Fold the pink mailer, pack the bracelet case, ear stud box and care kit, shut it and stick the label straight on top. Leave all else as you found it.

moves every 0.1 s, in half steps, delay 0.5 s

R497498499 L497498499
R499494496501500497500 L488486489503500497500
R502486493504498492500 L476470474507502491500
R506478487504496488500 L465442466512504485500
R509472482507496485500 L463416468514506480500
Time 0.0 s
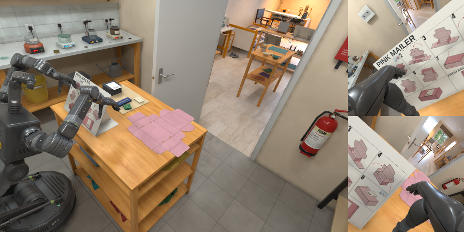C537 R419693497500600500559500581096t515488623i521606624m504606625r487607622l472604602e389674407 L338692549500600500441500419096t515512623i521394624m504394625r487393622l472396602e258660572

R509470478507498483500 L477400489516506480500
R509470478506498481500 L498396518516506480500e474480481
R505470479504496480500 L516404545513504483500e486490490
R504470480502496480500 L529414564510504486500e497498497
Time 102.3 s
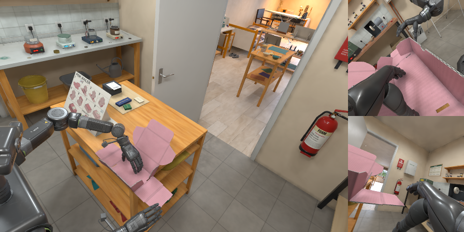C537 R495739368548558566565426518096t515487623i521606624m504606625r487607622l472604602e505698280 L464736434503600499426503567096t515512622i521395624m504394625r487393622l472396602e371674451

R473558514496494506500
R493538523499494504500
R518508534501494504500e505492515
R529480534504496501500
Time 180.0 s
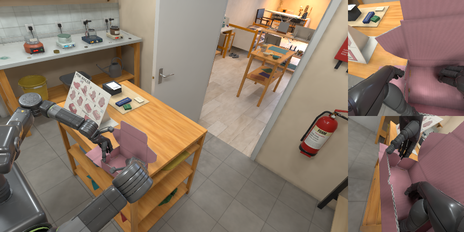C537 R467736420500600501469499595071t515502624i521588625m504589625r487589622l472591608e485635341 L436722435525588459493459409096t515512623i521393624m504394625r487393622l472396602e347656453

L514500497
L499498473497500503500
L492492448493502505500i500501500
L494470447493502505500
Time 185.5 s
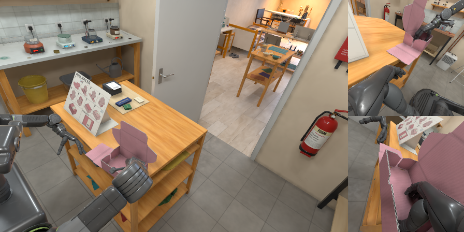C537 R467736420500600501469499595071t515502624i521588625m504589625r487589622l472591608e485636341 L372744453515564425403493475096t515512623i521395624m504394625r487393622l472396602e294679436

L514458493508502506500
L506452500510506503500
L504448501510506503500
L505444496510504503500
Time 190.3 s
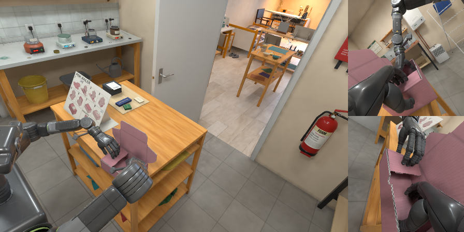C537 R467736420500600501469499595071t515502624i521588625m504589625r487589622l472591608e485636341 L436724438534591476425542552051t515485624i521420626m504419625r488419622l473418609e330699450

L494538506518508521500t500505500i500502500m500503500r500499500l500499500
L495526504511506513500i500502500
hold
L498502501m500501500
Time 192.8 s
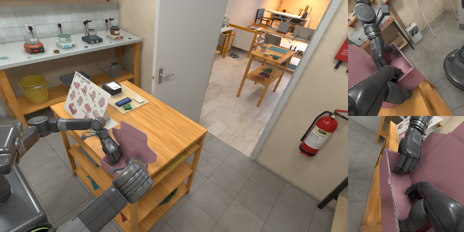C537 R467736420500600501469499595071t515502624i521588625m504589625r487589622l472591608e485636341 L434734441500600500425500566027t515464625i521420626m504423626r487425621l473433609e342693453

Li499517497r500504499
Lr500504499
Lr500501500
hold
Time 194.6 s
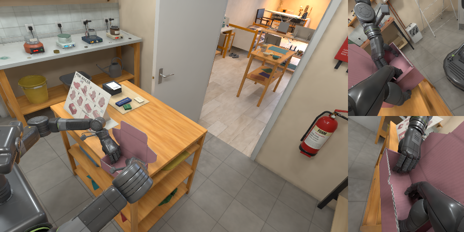C537 R467736420500600501469499595071t515502624i521588625m504589625r487589622l472591608e485636341 L434735441500600500425500566019t515462623i521427624m504430624r487432621l473428609e342693453

Lm500503499
Lt500493498i499504499m500503499
Lt501494498m500500501r500503500l500504500
Lt502486495i500508499m500502500
Lt503480492i500511498m500504499
Li500511497
Lt502480492i500512497m501505499r500501500l500501500
Lt502479491i500512496m501506498
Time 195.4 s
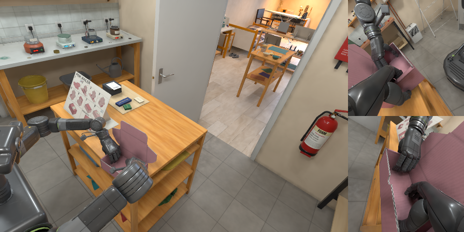C537 R467736420500600501469499595071t515502624i521588625m504589625r487589622l472591608e485636341 L434734441500600500425500566015t515462624i521431625m504433624r487433621l473430609e342693453

Lt502477489i499514496m500506498l500501500
Lt503474487i499515496m500506498
Lt503474486i499514496
Lt503474487m500505499r500501500l500501500
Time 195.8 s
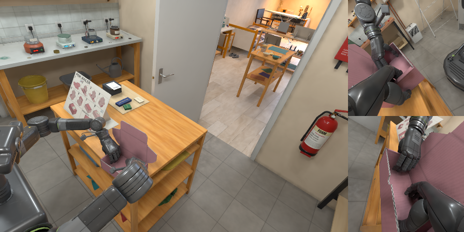C537 R467736420500600501469499595071t515502624i521588625m504589625r487589622l472591608e485636341 L434734441500600500425500566013t516461623i521432625m504434624r487436621l473433609e342693453

Li500512496m500504499r500502500l500502500
hold
L504500494t503475487
L502504495m500504498
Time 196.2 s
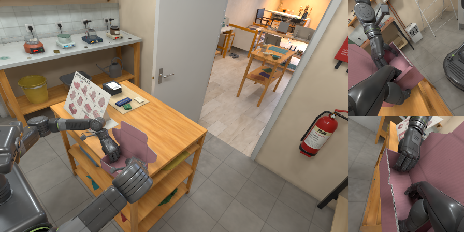C537 R467736420500600501469499595071t515502624i521588625m504588625r487589622l472591608e485636341 L433735441499600500425500566005t515457622i521437624m504438623r487436621l473434609e341693453

L501506496
L499510496
hold
L501510496t503476488
L501510496
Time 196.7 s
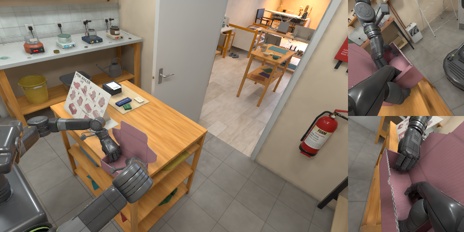C537 R467736420500600501469499595071t515502624i521588625m504588625r487589622l472591608e485636341 L433735441500600500424500565004t515457622i521437624m504439623r487438621l473436609e341693453

hold
hold
Lt502479490i499511496
Lt501486494i499508498m500502500
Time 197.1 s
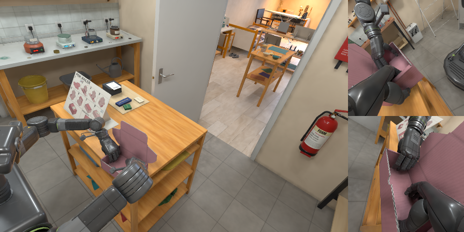C537 R467736420500600501469499595071t515502624i521588625m504589625r487589622l472591608e485636341 L433735441501600500424500565004t515456622i521437624m504438623r487438621l473436609e341693453

Lt500491497i500505499m500501500
Lt500494498i500503499m501500500
Lt500496499i500502500
Lt500497499m500499500
Lt500498499i500501500
L501504497t500499500
L501500497t500499500i500500499m500501500
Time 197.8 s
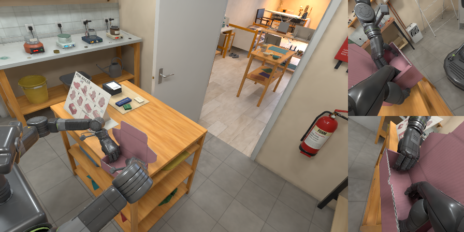C537 R467736420500600501469499595071t515502624i521588625m504589625r487589622l472591608e485636341 L433735441501600500424500566005t515457622i521436624m504438624r487438621l473436609e341693453

L501498497t500500499i500499500m501500500r500499500l500499500
Lt500501499i500498500m501498500r500498500l500498500
Lt500502500i500497500m500497500r500497500l500497500
Lt500502500i500497500m500496500r500496500l500496500
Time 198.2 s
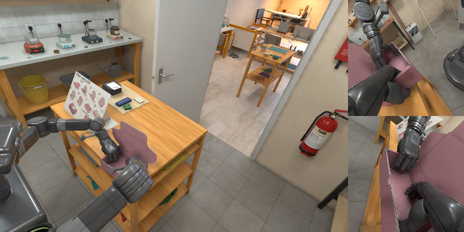C537 R467736420500600501469499595071t515502624i521588625m504589625r487589622l472591608e485636341 L433736441500600500425500566007t514459623i521436624m504437624r487438621l473436609e341693453

Lt500514501i500492501m500492501r500492500l500492500
Lt501515501
Lt501513501i500496500m499497501
Li500499500
Lt500503501
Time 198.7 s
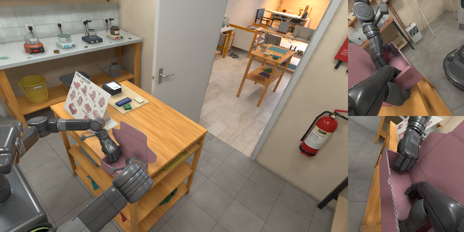C537 R467736420500600501469499595071t515502624i521588625m504589625r487589622l472591608e485636341 L433736441500600500425500566012t514461623i521433624m505434624r487435621l473433609e341693453

Lt500498501i500501501m500502501r500502500l499502500
Lt500496500i500504500m500504500r500504500l499504500
Lt500495500i500504500m500505500r500504500l500504500
L500500500t500495500i500505500m500505500r500504500l500505500
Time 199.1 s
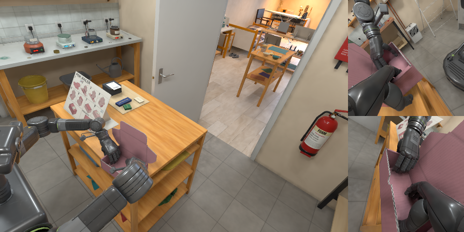C537 R467736420500600501469499595071t515502624i521588625m504589625r487589622l472591608e485636341 L433735441500600500425500566033t515476624i521427625m504429625r487428621l473426609e341693453

Lt500496500i500504500m500505500r500504500l500505500
Lt500496500i500505500m500505500r500504500l500505500
Lt500496500i500505500m500505500r500504500l500505500
Lt500496500i500505500m500501500r500504500l500505500
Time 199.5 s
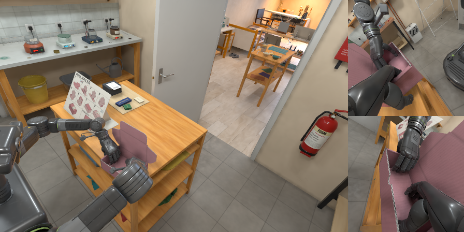C537 R467736420500600501469499595071t515502624i521588625m504589625r487589622l472591608e485636341 L433735441500600500425500566027t515474624i521430625m504432625r487432621l472430609e341693453

Lt500496500i500506500r500504500l500505500
Lt500496500i500501500r500504500l500506500
Lt500495500r500504500l500506500
Lt500495500i500500499r500504500l500506500
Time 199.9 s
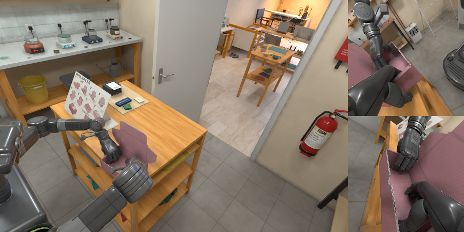C537 R467736420500600501469499595071t515502624i521588625m504589625r487589622l472591608e485636341 L433735441500600500425500566018t515468624i521435626m504437626r487437621l473436609e341693453

Lt500495500r500499500
Lt500495500r500499500l500500499
Lt500494498i500505499m500503499r500501500l500497499
Lt502482492i500511497m500506498r501503499
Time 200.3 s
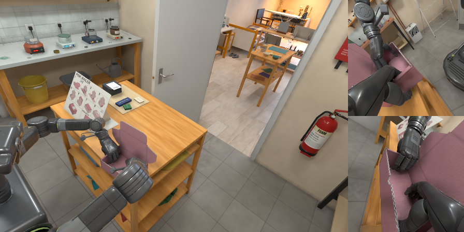C537 R467736420500600501469499595071t515502624i521588625m504589625r487589622l472591608e485636341 L433735441500600500425500566012t515463625i521436626m504438626r487441622l473443609e341693453

Lt503472485i499517494m501509496r501505498
Lt502478489i499514495m501507497
Lt502480491i499513496r500503499l500501500
Lt502477489i500515495m500507497r500504499
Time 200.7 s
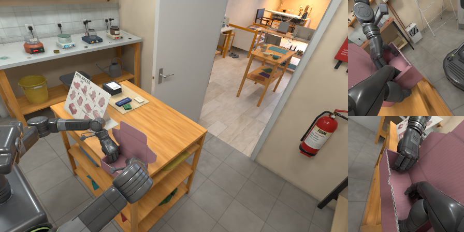C537 R467736420500600501469499595071t515502624i521588625m504589625r487589622l472591608e485636341 L433735441500600500425500566007t515459625i521436625m504438625r487441622l472444609e341693453

Lt503474487i500516495m500508497
Lt503471484i499518493m500509496r501505498
Lt503474487i499516494m500508497
Lt502477489i499514495m500507497
L502494499t502481491i500512496m501506498r500503499
L500488500t501483493i500511497m501505498
L500484500t501487495i500509498m501504499r500502499
Lt500490496i500508498m500503499l500499500
Lt500492497i500507498
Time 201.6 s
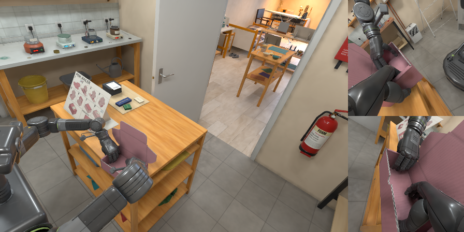C537 R467736420500600501469499595071t515502624i521588625m504589625r487589622l472591608e485636341 L433735441500600500425500566004t516457624i520438625m503440625r488442621l472443609e341693453

Lt500494498i500506498r500502499
Lt500495498m500503499
Lt500492497i500507498
Lt501482492i499512496m500506497r501503499
Lt503472485i499518493m501509495r501504498l500501500
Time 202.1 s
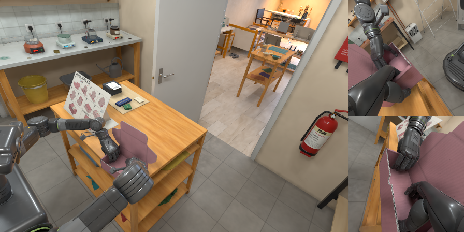C537 R467735420500600502469498595071t515502624i521588625m504589625r487589622l472591608e486636340 L433734441499600500425500566005t516458624i521437626m504439626r487441622l472442609e341693453

Lt503471485i499519493m501510495r501505498
hold
Lt503473486
hold
hold
L499496498
L499500498
L497504499
L497506499
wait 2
Lt502476488i499517493m500508496r500504499
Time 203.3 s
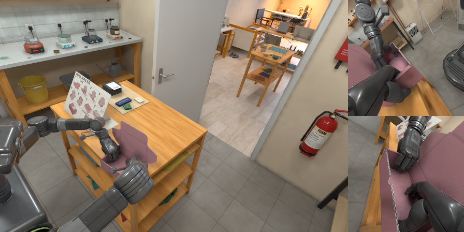C537 R467735420500600502469498595071t515502624i521588625m504589625r487589622l472591608e486636340 L433735441499600500425500566003t516457623i521438626m505439625r488442621l472443609e341693453

Lt501483493i500513495m500506497r500503499
Lt500488495i500511496m500505498
Lt500491497i500509498m500504499r500502499
Lt500493498i499508498
